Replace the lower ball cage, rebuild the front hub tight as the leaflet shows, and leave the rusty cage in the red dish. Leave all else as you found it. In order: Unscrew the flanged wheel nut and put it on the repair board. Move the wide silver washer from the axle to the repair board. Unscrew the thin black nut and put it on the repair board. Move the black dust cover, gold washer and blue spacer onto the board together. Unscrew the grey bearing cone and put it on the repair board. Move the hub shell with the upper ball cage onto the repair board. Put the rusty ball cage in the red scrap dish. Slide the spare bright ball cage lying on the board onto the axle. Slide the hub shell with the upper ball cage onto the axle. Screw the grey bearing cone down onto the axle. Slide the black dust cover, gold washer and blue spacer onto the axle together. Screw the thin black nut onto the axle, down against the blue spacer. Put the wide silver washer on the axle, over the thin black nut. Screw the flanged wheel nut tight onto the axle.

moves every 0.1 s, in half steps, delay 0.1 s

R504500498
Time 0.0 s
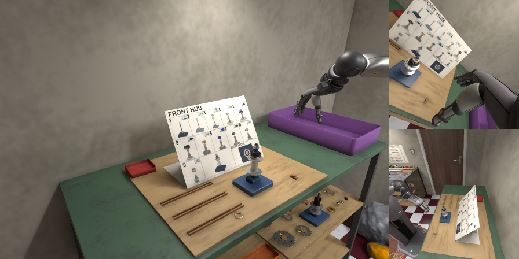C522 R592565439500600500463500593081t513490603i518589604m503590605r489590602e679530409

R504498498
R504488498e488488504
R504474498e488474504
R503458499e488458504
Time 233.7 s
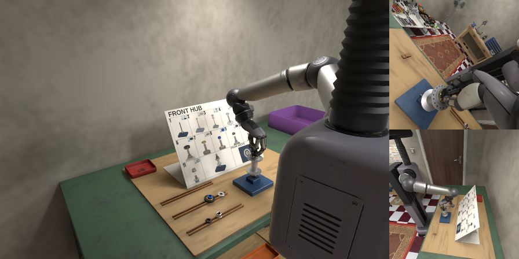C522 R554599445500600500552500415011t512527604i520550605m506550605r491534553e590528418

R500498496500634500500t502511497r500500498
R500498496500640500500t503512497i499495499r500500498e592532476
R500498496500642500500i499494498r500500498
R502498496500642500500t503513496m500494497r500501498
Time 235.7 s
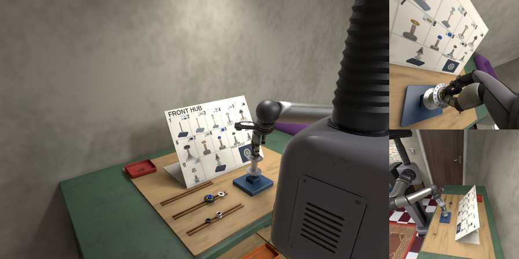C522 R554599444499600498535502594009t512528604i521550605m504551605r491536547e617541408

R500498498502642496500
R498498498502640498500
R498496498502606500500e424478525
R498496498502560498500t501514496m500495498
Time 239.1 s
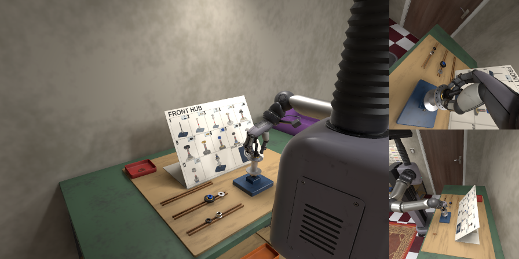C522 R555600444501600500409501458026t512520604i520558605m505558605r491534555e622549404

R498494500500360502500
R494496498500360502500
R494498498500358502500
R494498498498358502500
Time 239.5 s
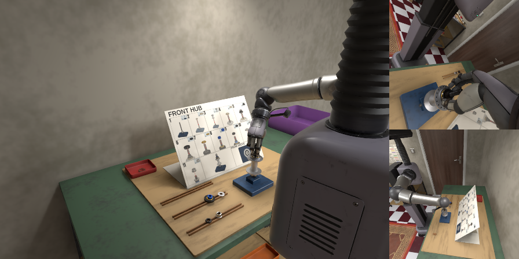C522 R555599445500600501468501405026t512520604i520558605m505558605r491534555e601531415

R496498498498362500500
R498498496498396500500
R498498496500440500500
hold
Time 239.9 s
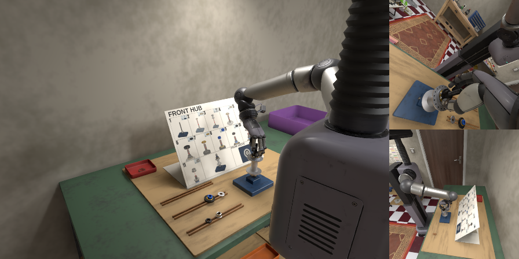C522 R554599444500600499539499408026t512520604i520558605m505558605r491534555e590528417

hold
hold
hold
hold
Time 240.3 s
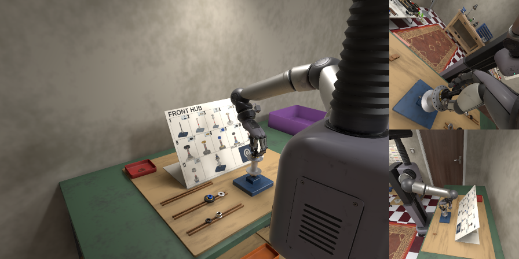C522 R554599444500600500544500410026t512520604i520558605m505558605r491534555e590527417

Rt500502500i500499500m500498500
Rt500505500i500496500m500495500
hold
Rt500504500i500496500m500495500
Rt500504500i500496500m500495500
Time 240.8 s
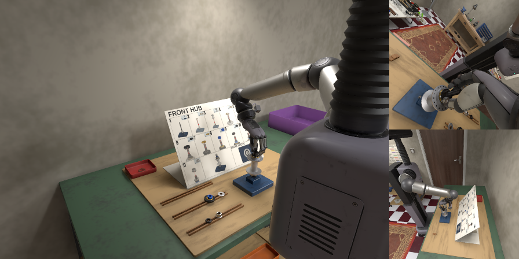C522 R554599444500600500544500410017t513524604i520554605m505553605r491534555e590527417

R498500498t500499500i500496500m500495500
R500508498i500496500m500495500
R500514498500504500500i500496500m500500499
R500514498500528500500i500496500m500501500
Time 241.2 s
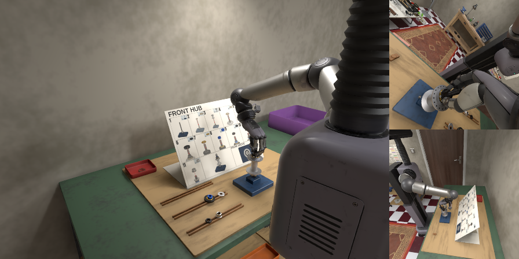C522 R554599444500600500544500410014t513522605i520550605m505549605r491534555e590528418

R498512500500558500500i500495500
R498512502500590500500
R498512502500612500500i499495500
R500512502500626500500t501502500
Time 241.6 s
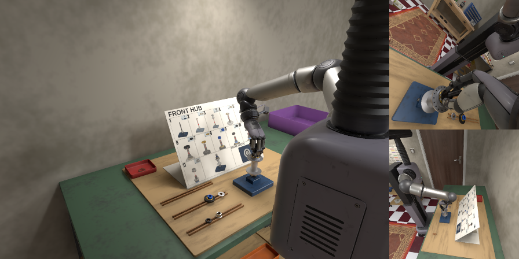C522 R554600444500600500503500400014t512522605i521546606m505549604r491534555e596529417

R500512504500632500500t501508499i499497499m500499500e602540466
R500512504500632500500t501513497i498496498m500496499r500500497e617566453
R502514504500632500500t502516496i498494497m499494498
R500514502498632500500
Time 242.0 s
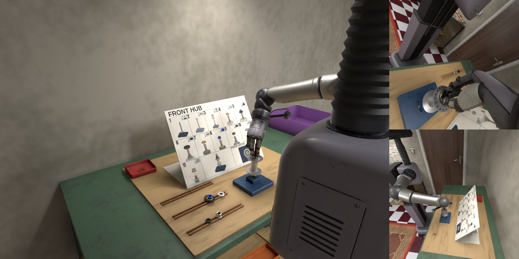C522 R554599444500600501433501425011t512525604i520548606m505551605r492534553e614538409

R496514500498632500500t502512496r500500498e590674414
R498514502498634500500r500500498e564656410
R500512502500636500500t502513496r500500498e548616411
R502512502500636500500r500500498e539580418
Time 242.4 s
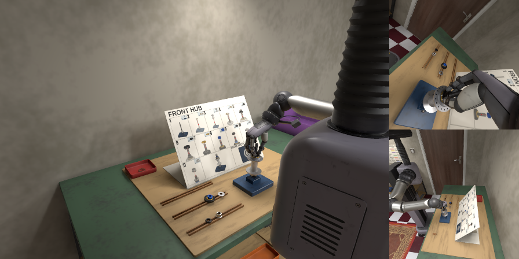C522 R554600444500600500400500492011t512525604i520547606m505550604r492534551e627564396

R504512502500634500500e531554430
R504512500500634500500r500501498e521534449
R504512500500632500500e512518471
R504512498500632500500e498504498
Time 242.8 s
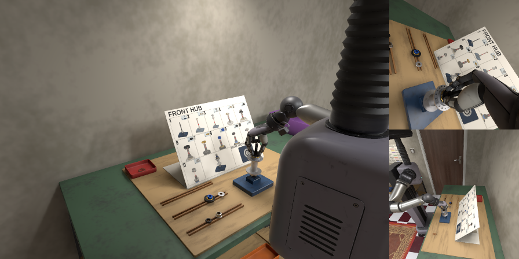C522 R554600444500600501423500563011t512526604i521548606m505550605r491535549e631571387

R504512498498632500500r500501498e488486525
R504514496498634500500e474464554
R502514496498632500500
R502514494498626498500
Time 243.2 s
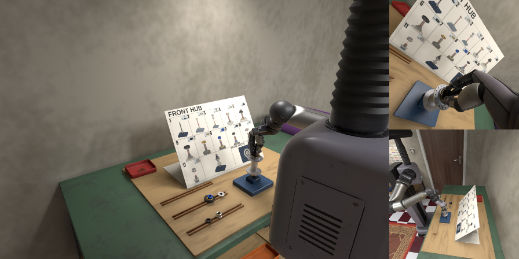C522 R554600445499600500487500599010t512526604i521548606m504551604r491536547e628566394

R504512494500618498500
R506512494498616496500e402310590
R508512495498620498500e383330571
R506512494498618498500e380382555
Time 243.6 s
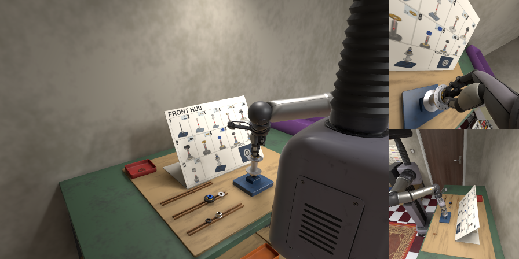C522 R553600445499600501552500585010t510526604i521547606m505551604r491536547e614537409

R506512492498610498500t505511497i497492497m500493498e397432540
R507512488498586498500
R507512486498552498500t506512497i498495498m500492499
Rt504512496
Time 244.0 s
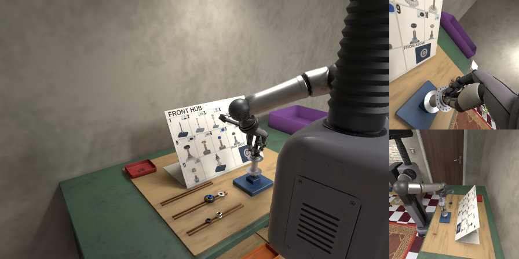C522 R553600446500600501587499548007t511527604i520542604m505552604r491536547e600527415

hold
R505512486
hold
Rt502508498m500493499
R505504486t501503500i500499500m500498500
R505496486t500499500i500501500m500501500
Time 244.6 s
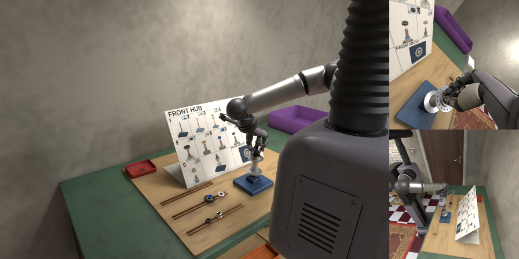C522 R554600446501600501589499546007t511528604i520542604m505552604r491536547e599527415

Rt500497500i500502500m500502500
R505496490t500496500i500504500m500503500
Rt500495500i500505500m500504500
Rt501495501i501515501m500507501r500499504
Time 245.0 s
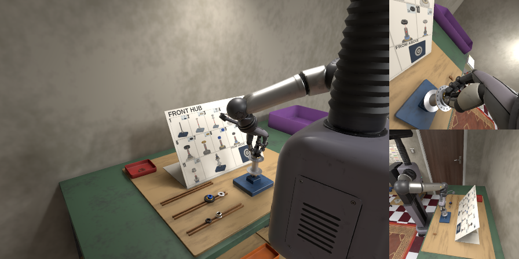C522 R554599445500600500589499546012t511525604i521545604m506555604r491536547e599527415

Ri500517500
Ri498516500m500502501r500500505
R500498496t501499500i499505500m500498500r500499505
Ri499499501r500499504
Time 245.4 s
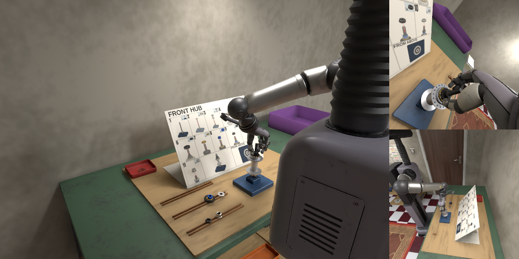C522 R555599444500600500589500545028t512521605i520562604m506561605r492535551e600527414

R498490498500486500500t500490500i500505501m500507500r500499503
R498472498500460500500t500490500
R500450498500432500500
R500434498500408500500m500503500
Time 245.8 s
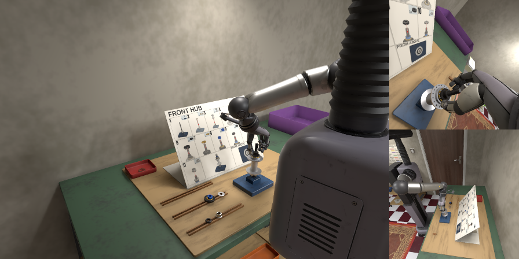C522 R554597444500600500583500556040t512513605i520566606m506566605r492534555e605528412

R489432491500404500500
R469444480500416500500
R440464466502430500500e508510495
R411486452502438498500
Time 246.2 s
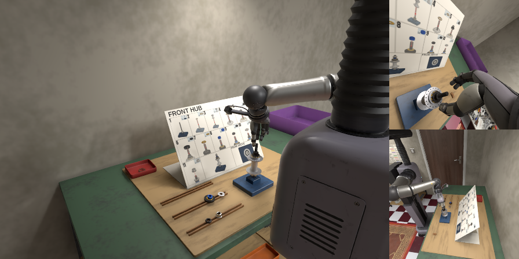C522 R552586443500600500544500590043t512511604i520567605m506567605r492534555e616535408

R392508441500438500500
R384526436498438500500
R390548437498434500500
R400570441498430500500
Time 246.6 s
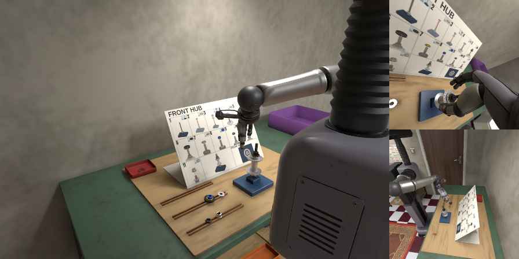C522 R535588434501600501509499600044t512511604i520567605m506567605r492534555e604523411

R409588446498426502500
R421602453498426502500e436518528
R430610459498428502500
R438614462500432502500
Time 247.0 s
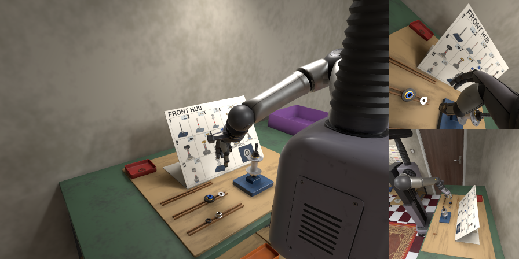C522 R520602425501600501468500595044t512511604i520567605m506567605r492534555e592524416

R452608469500446502500
R469596480
R487572489498486502500
R496542496
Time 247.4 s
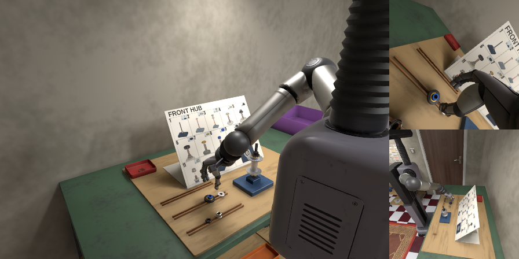C522 R512620421501600501442500582044t512511604i520567605m506567605r492534555e582530419

hold
hold
hold
hold
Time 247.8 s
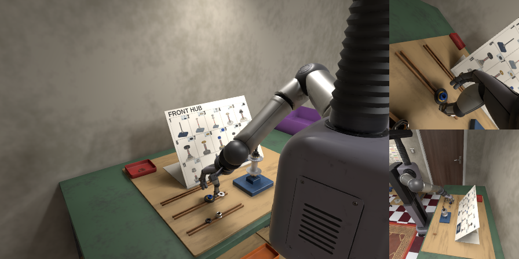C522 R512623421500600500441500581044t512511604i520567605m506567605r492534555e582532420

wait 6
R498500500
hold
hold
hold
R498514498
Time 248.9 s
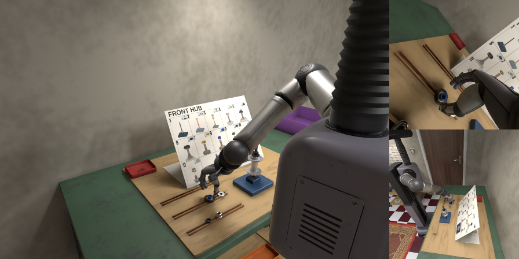C522 R512623421500600500442500581044t512511604i520567605m506567605r492534555e582532420

R498530498
R498540498
R500540500
R500526500
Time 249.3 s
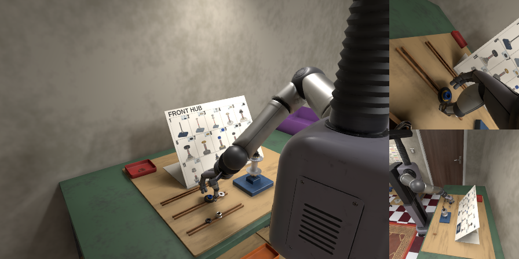C522 R512629421500600500442500581044t512511604i520567605m506567605r492534555e579535421

R500514498
hold
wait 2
Rt500505500i500496500m500496500
Rt500506500i500495500m500495500
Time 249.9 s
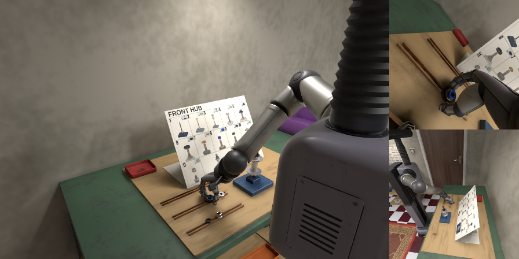C522 R512631421500600500442500581043t512511604i520567605m506567605r492534555e578536421

Ri500495500
Rt500504500i500495500m500496500
Rt500504500i500494500m500496500
Rt500501500i500494500m500496500
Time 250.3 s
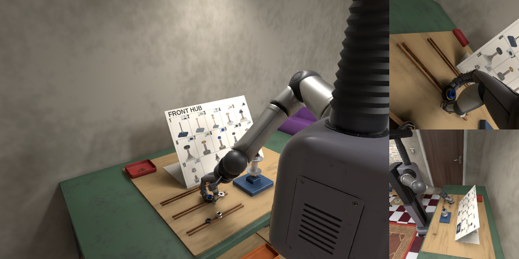C522 R512631421500600500441500581033t512516604i520561606m506562605r492534555e578536421

Ri500499500m499500500
Rt501506499i500498499m500499500r500500499
R500498498t501511498i500497499m500498499r500500497
R500492498t501510498m500497499
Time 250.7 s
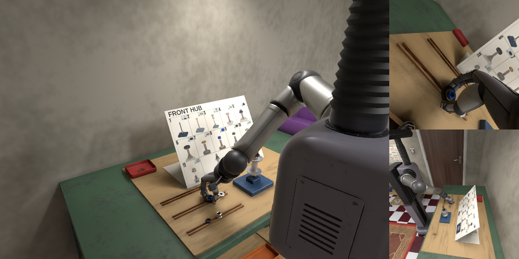C522 R512631421500600500442500581031t513517604i520560606m505561605r492534554e579536421

R498484498i499494499m500496499
R498472498r500500498
R502460500r500500498
R514444507m500496499r500500498
